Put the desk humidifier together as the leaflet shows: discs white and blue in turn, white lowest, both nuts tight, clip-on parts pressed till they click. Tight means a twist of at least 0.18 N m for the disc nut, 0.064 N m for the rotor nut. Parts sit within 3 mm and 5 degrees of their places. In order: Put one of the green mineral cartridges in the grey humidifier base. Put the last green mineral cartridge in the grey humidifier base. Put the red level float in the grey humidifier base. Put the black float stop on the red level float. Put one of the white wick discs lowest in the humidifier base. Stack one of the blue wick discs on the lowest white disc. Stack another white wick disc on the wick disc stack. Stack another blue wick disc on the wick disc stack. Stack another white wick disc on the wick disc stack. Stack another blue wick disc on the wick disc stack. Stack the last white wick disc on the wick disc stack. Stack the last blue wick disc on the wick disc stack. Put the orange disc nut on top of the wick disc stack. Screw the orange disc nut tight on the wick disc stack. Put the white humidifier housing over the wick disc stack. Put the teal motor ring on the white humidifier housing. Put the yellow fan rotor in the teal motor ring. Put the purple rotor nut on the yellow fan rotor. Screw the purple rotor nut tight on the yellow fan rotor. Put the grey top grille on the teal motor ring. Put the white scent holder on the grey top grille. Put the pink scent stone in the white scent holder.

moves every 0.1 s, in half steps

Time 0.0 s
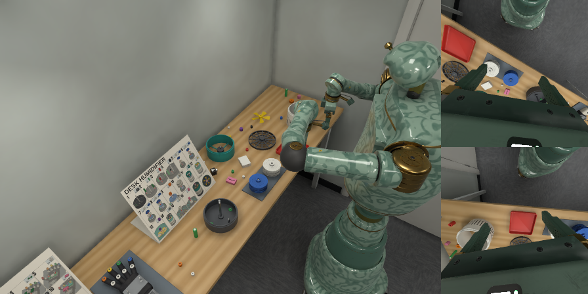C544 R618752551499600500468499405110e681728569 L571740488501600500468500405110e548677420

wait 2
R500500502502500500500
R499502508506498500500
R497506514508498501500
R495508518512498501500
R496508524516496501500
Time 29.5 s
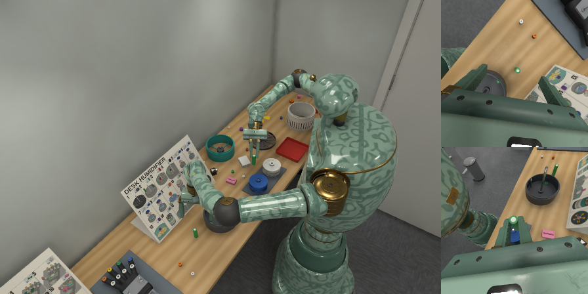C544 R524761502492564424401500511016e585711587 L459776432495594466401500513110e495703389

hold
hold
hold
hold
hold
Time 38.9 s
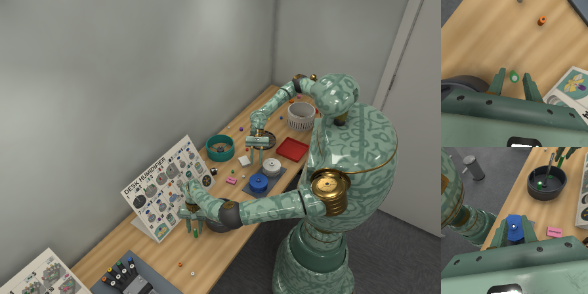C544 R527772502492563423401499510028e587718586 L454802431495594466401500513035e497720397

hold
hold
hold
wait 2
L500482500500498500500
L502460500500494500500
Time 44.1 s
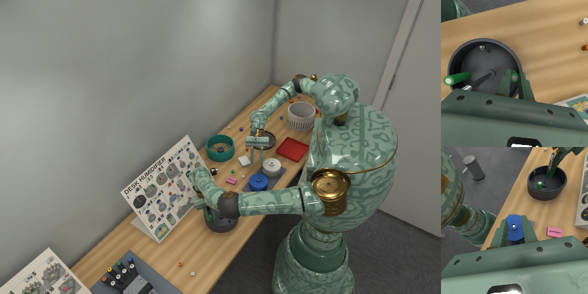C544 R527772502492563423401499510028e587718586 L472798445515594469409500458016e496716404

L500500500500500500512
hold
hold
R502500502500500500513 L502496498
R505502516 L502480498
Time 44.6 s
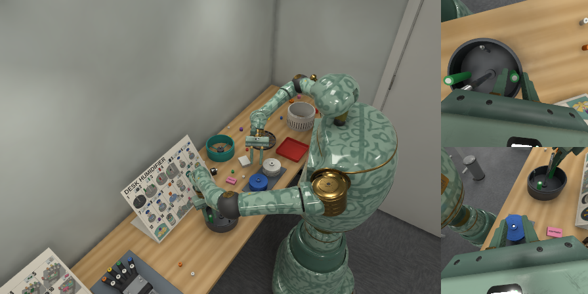C544 R527773502492563423401499510042e587718586 L472798445515594469409500458028e496716404

R507504536 L502460496
R503506564 L501438486
R495510591 L504422468
R490512611 L507416439
R489512625502500500500 L507418411500500500500
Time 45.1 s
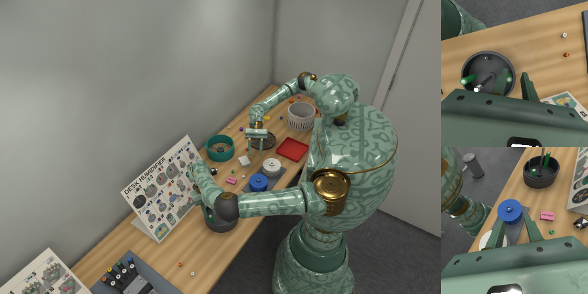C544 R526775522491563423401499510041e595716588 L473781437514594469409500458028e495704393

R492512629506504498500 L510426393
R494514629512508497500 L511434387
R498516633522512496500 L510446395
R500516636528516494500 L509456407
R505516640534520493500 L506470427
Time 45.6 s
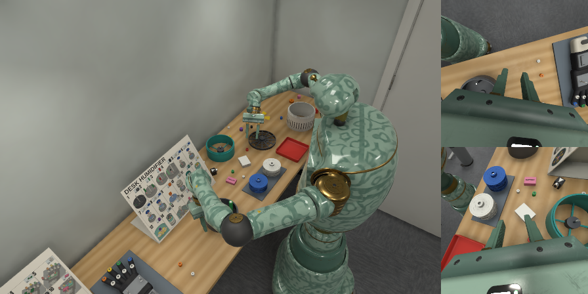C544 R525779557487573433402500519041e599713590 L475765410514594470409500458028e501694366

R510514638537522491500e514474505 L504482454
R519514641539522489500e512474505 L502490476
R527514642541524487500 L501496492
R535512640541526483500
R541508637539526483500
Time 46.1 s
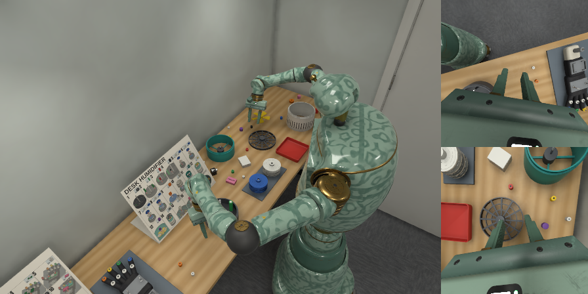C544 R530783594485592464408500539041e603708591 L475762404514594469409500458028e504692361

R552508634537524483500
R562508628535522481500
R572506625533520481500
R577504616529518482500
R582504602521514486500
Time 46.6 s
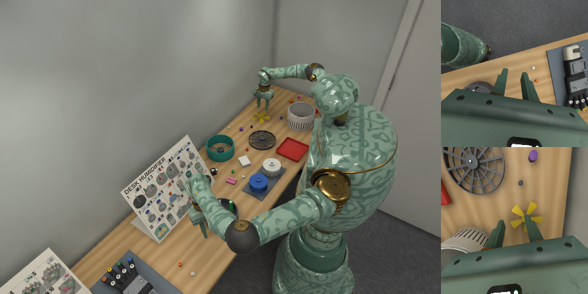C544 R547785627496600493418500557041e605707591 L475762404514594469409500458028e504692361

R585502590515510491500
R596502581
R606502574
R615502563502500498500
R620502553
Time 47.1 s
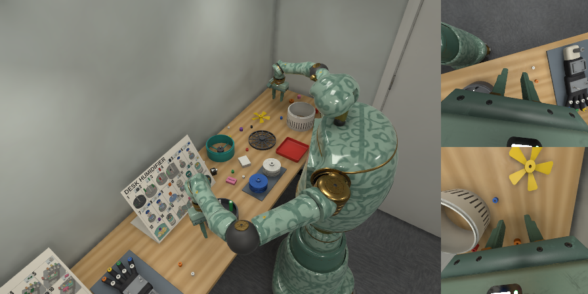C544 R573786649500600500420500560041e610707591 L476762404514594469409500458028e504692361

R625504541
R631506530
R632508516
R631508504
R629512488
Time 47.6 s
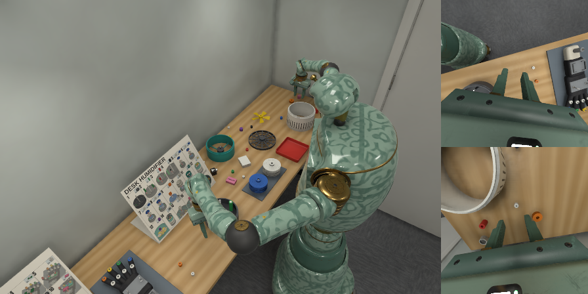C544 R607788656500600501420500560041e623706590 L476762404514594469409500458028e504692361

R627518476
R609524462500498500500
R589528453
R559528455e537482487 Le500500502
R531524466
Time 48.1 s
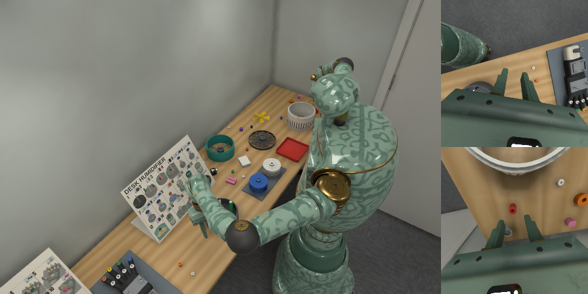C544 R634795646500600501420499560041e637698587 L476762404514594469409500458028e504692361

R511518481
R506510494
R500506498
hold
R500500500
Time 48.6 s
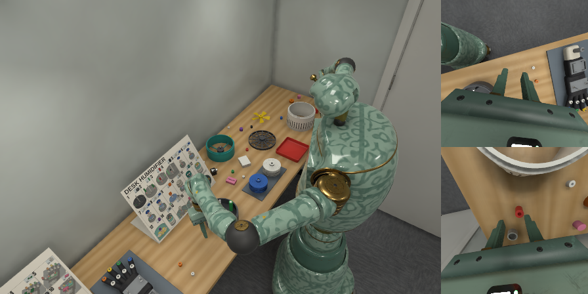C544 R636798643500600501420499560041e638698586 L476762404514594469409500458028e504692361

hold
hold
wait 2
R496506504
R491514511
R487526511
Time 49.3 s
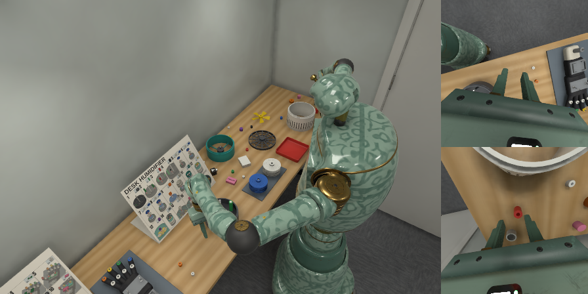C544 R635799644500600501420500560041e636700587 L476762404514594469409500458028e504692361

R491534509
R494534506
R498528502
R500518500
R502508500
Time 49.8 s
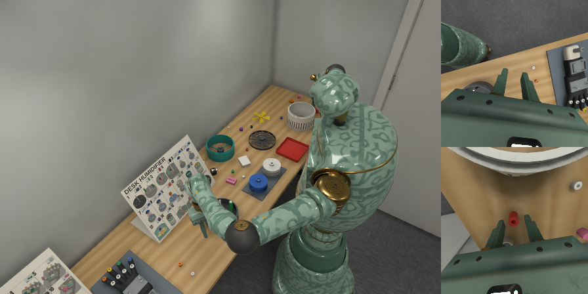C544 R633808646500600501420500561041e628708589 L475762404514594469409500458028e504692361

hold
R502500500
R500500500500500500460
hold
hold
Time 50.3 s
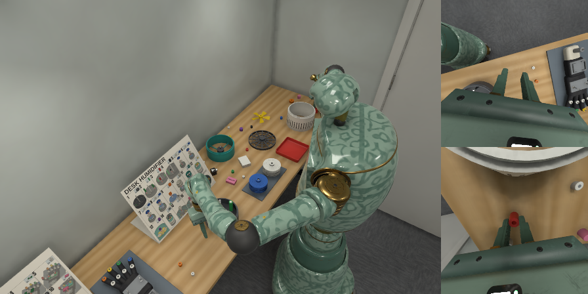C544 R633808646500600501420500561020e628709589 L476762404514594469409500458028e504692361

hold
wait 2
R502486500
R498470504
R489456517
R480444528
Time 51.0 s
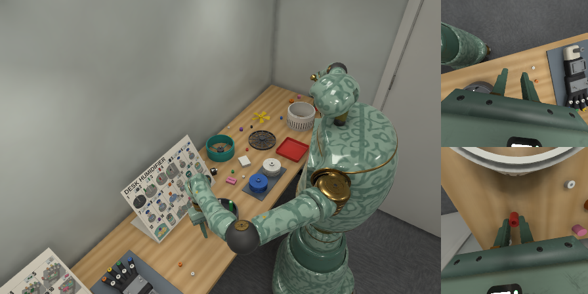C544 R632803647500600501420499560019e630705589 L476762404514594469409500458028e504692361

R463424535498504500500
R448408534496506502500
R431402515496506502500
R415408492496508502500
R407420465496508504500
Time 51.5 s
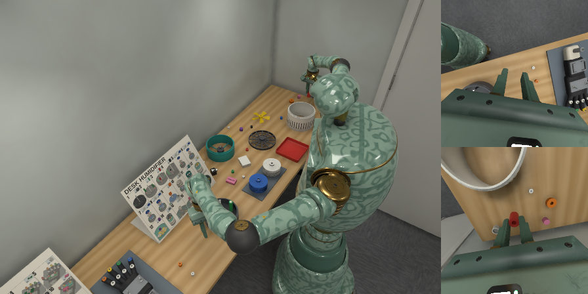C544 R617779653499600498423500563019e634699588 L476762404514594469409500458028e504692361

R403436441496508504500
R406452421496506504500
R405466407496506504500
R410478399496504504500
R414486394496504502500
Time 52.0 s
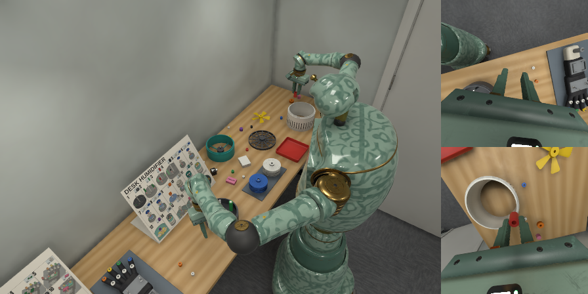C544 R592767632496600497426499568019e643692584 L476762404514594469409500458028e504692361

R419494390496502502500e506502498
R419498384
R423502384
R425506381
R427510381498496500500
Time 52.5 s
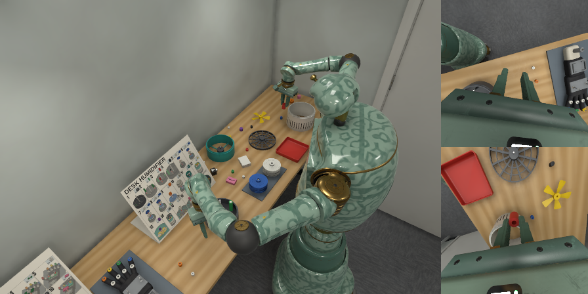C544 R572766603496600497427499569019e641693585 L476762404514594469409500458028e504692361

R431512381500494500500
R433514381500494498500
R435514381500494498500
R437516380502492498500
R437516380502492498500
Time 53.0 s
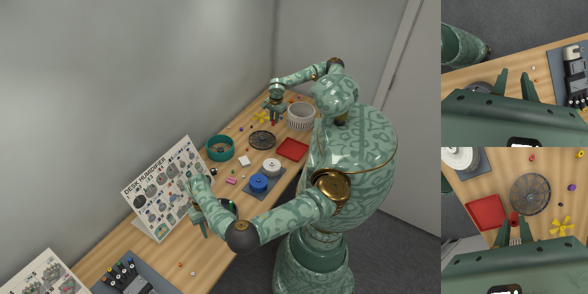C544 R554770572498600498423500564019e624701590 L475762404514594469409500458028e504692361

R439518380502494498500e390544508
R441518382502494500500
R446516392502494500500
R455516403
R468510428
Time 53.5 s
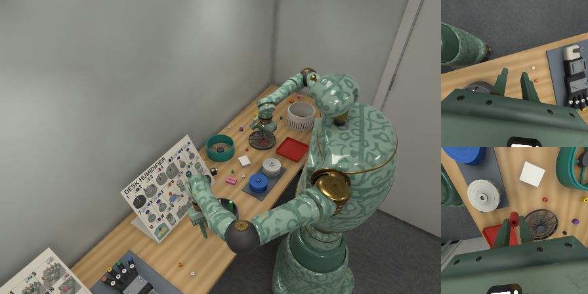C544 R539775542500600500420500561019e594713589 L475762404514594469409500458028e504692361

R480504453500500500500
R490500479
hold
hold
R502500500
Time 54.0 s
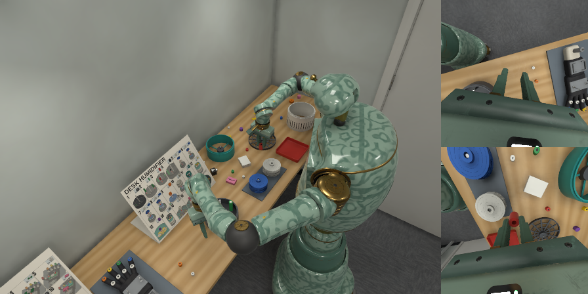C544 R537775536500600500420500561019e587715587 L475762404514594469409500458028e504692361

B500501500
B503509500
B508522500
B512531501
B512531501
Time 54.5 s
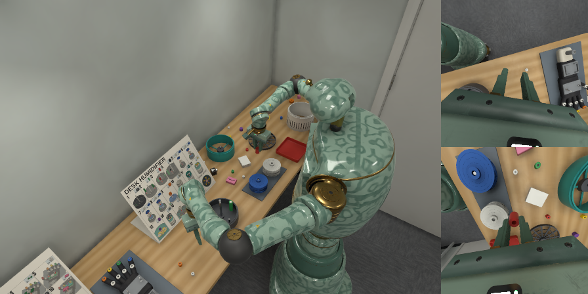C544 R530775527500600500420500560019e582715580 L469763395515594469409500458028e499692354

B509521500
hold
hold
hold
hold
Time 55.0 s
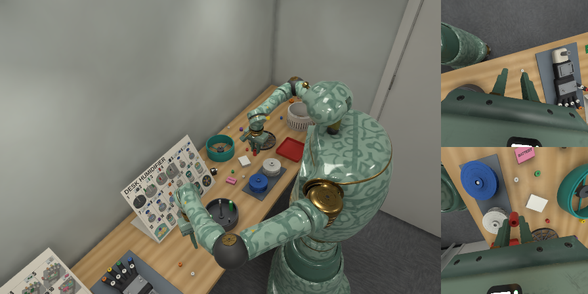C544 R528775526500600500420500560019e579715576 L467762394514594469409500458028e495692350

hold
hold
hold
hold
hold
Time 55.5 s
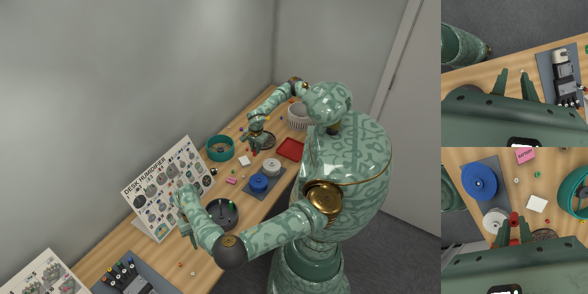C544 R528775525500600500420500560019e578715576 L467762393514594469409500458028e495692350

R497484492500496500500
R493468485500492500500
R481458461500484500500
R469452436500476500500
R459454413500466500500
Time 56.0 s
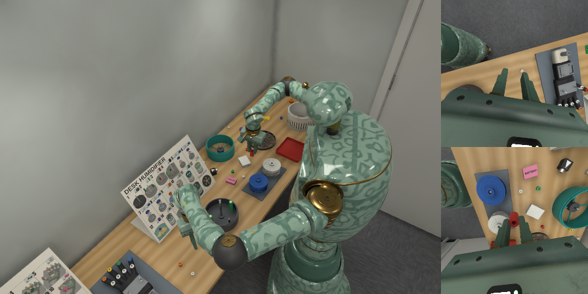C544 R523766515500600501412500548019e569713573 L467762393514594469409500458028e495692350

R452460399500458500500
R450470392500452500500
R449476390498448500500
R449484388498444500500
R447492390500444500500
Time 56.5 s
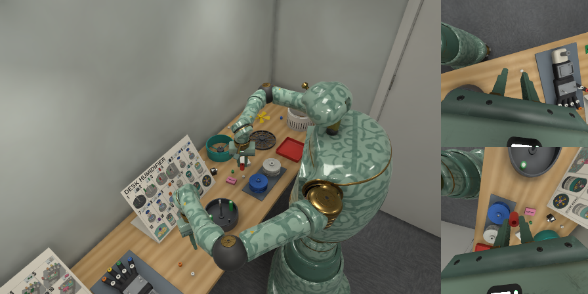C544 R509760486501600501400501502019e541708553 L467762393514594469409500458028e495692350

R447504390500442502500e430494403
R447512388498442502500e440502398
R450526392498446502500e452508397
R450540397498450502500
R455558409498454502500
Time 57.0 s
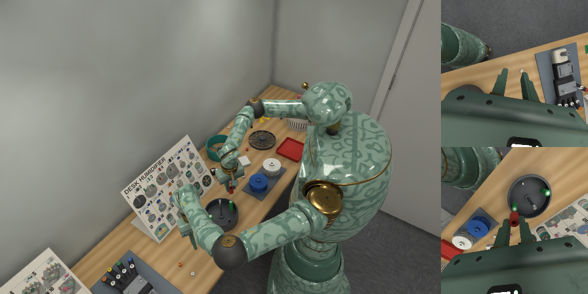C544 R495766457501600501411501454019e526707525 L467762393514594469409500458028e495692350

R462574421498460502500
R474578446498470502500
R486574471498480502500
R493560488
R498546496
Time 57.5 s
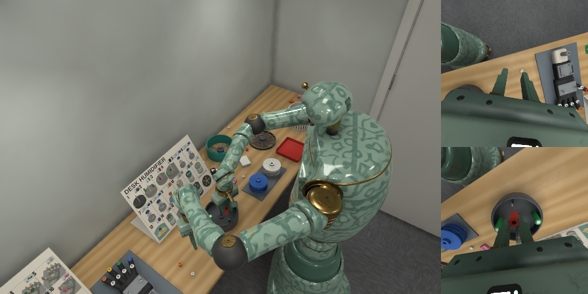C544 R490784446500600500422500437019e524716509 L467762393514594469409500458028e495692350

R500530500500500500500
R500516502
hold
R500502502
hold
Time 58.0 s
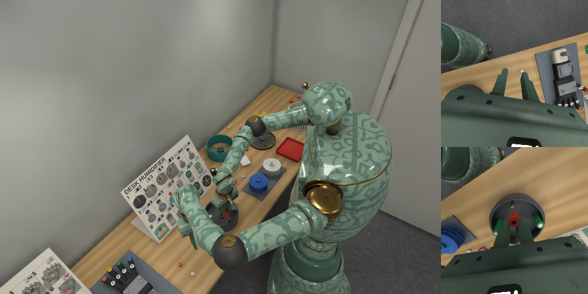C544 R490788447500600500422500437019e525719508 L467762393514594469409500458028e495692350

R502500500
hold
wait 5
R500498502
hold
hold
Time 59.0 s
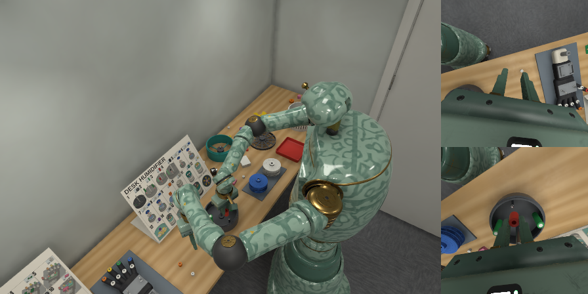C544 R490788447500600500422500437019e525719509 L467762393515594469409500458028e495692350

hold
R507502491
R513502485e503512492
R513506485e503512492
R511508489
R508508495
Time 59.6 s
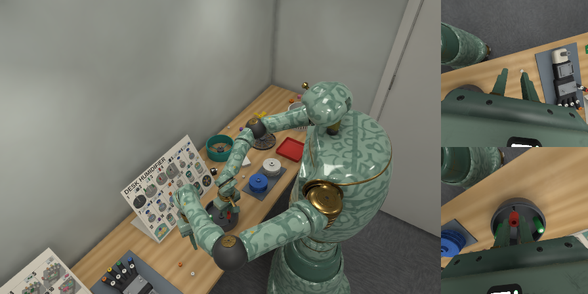C544 R492789444500600500422500437019e525721507 L467763393515594469409500458028e495692350

R504504498
R500502500
hold
hold
hold
R502502500
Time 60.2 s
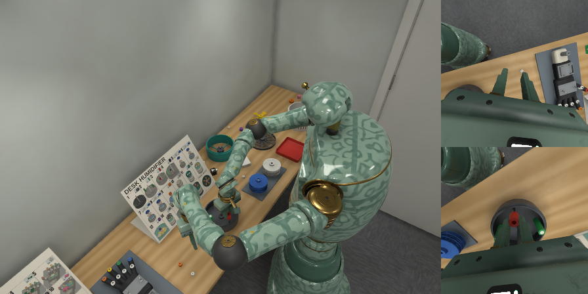C544 R492790444500600500422500437019e525721506 L467762393514594469409500458028e495692350

R502504500
R502508500
R500508500
R500508500
R502508500
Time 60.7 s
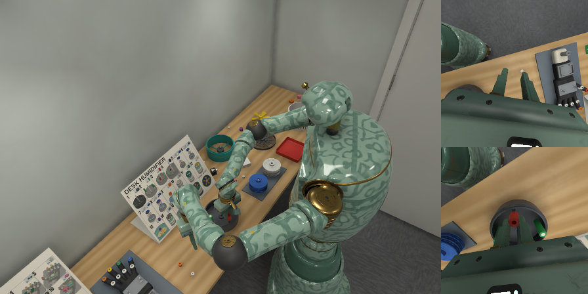C544 R492792444500600500422500437019e526722506 L467762393514594469409500458028e495692350

R502508500
hold
R500500500
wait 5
R502500500
R502502500
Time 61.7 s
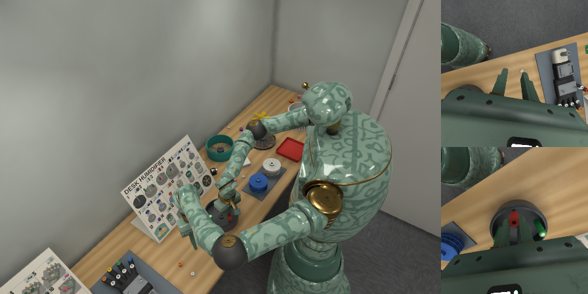C544 R492792444500600500422500437019e525722506 L467762393514594469409500458028e495692350

R502504502
hold
hold
R502506502
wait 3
R504506500
R502506500
R500506500
hold
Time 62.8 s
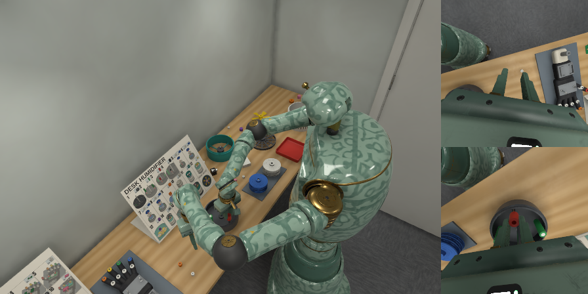C544 R492792444500600500422500437019e525722506 L467762393514594469409500458028e495692350

R500504502
hold
R500506504
hold
R502506506
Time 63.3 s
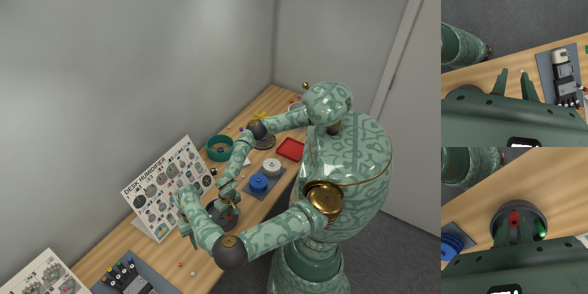C544 R492792444500600500422500437019e526722506 L467762393514594469409500458028e495692350

hold
R504506502
hold
hold
R506506498
R504506496
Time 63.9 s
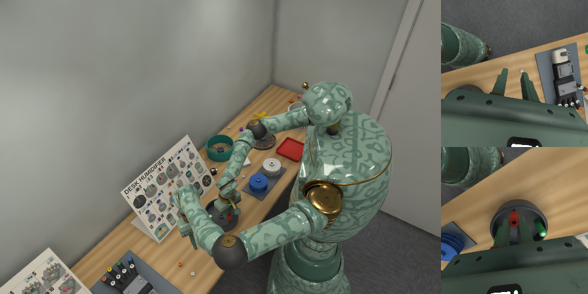C544 R493792444500600500422500438019e526722507 L467762393514594469409500458028e495692350

hold
hold
R502500500
R502502500
R502506500
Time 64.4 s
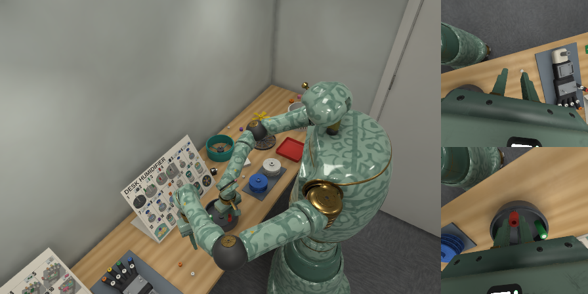C544 R493793443500600500422500437019e526723506 L467762393514594469409500458028e495692350

R502510500
R502512500
R502512500
R500512500500500502500
R500512500
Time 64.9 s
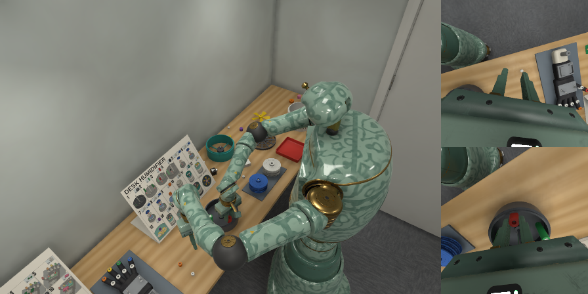C544 R493797443499600500422500438019e526725505 L467762393515594469409500458028e495692350

R500512500
R502514500
R500514500
R500512500
R502512502
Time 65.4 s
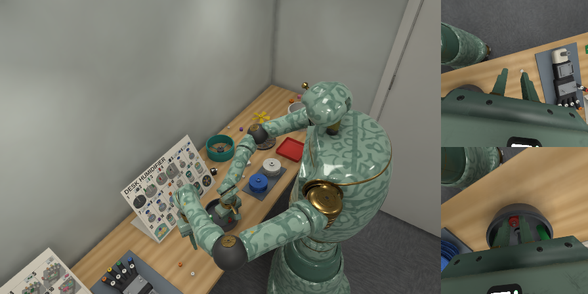C544 R493800443499600500422500438019e527727504 L467762393515594469409500458028e495692350

R502514502
R500514502
R500512500
R502512500500500502500
R502514500
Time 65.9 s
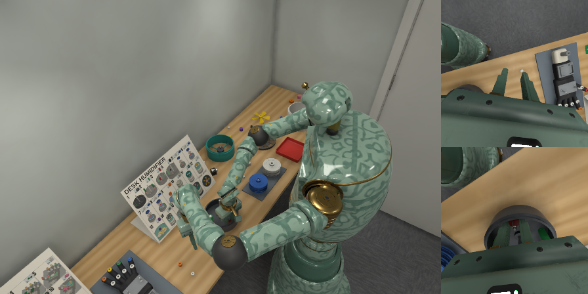C544 R493804443498600500422499438019e528729504 L467762393515594469409500458028e495692350

R500514500
R500514500
R502516500
R502516502
R502516502500500498500
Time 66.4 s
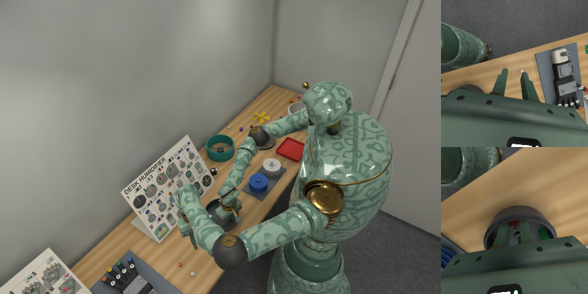C544 R493804443498600500422499438019e528729503 L467762393514594469409500458028e495692350

hold
R502514502
R502512502502500498500
R500500500500500500500
hold
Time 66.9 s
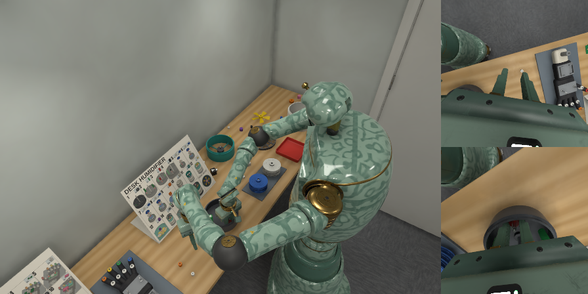C544 R493804443499600500422499438019e528729503 L467763393515594469409500458028e495692350

hold
hold
hold
R500502500
R500504500500500498500
R500506500
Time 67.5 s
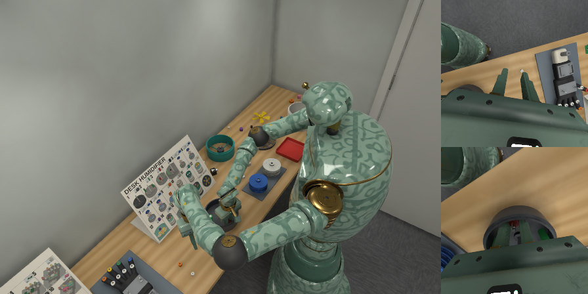C544 R493804443500600500422500438019e528729503 L467762393514594469409500458028e495692350

R502508500
hold
hold
R500500500
L500500500
hold
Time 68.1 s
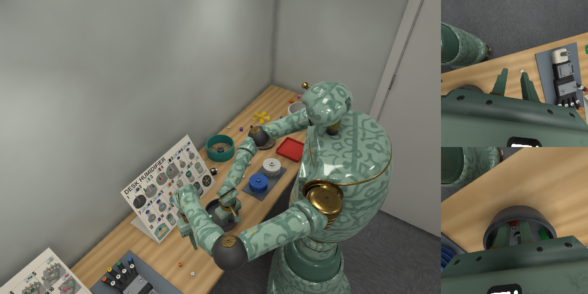C544 R493804443500600500422500438019e528729503 L467763393515594469409500458028e495692350

hold
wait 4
R500500500500500500515
R500500500500500500507
R502496500
R502484500
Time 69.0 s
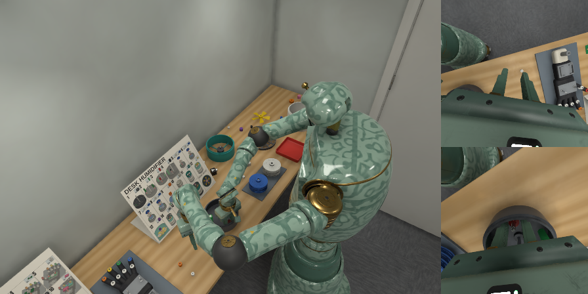C544 R492804443500600500422500438026e528729503 L467763393515594469409500458028e495692350

R502468500
R500450500
R502438502
R509434507
R517438519
